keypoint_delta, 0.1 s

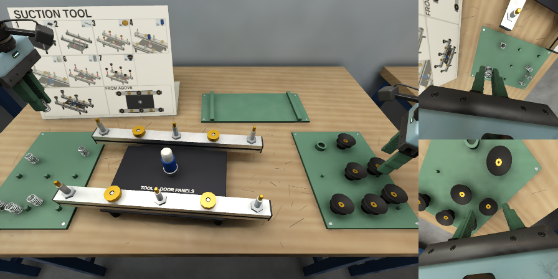R 407 367 254, 0 100 0, 60 0 80, 60. L -375 277 343, 0 100 0, 7 0 -100, 15. Base. Head 0 50. Camera 1283, 0 76 65, 100 0 0

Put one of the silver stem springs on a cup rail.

R500500500500500500500500500 L550498492499500516501500485
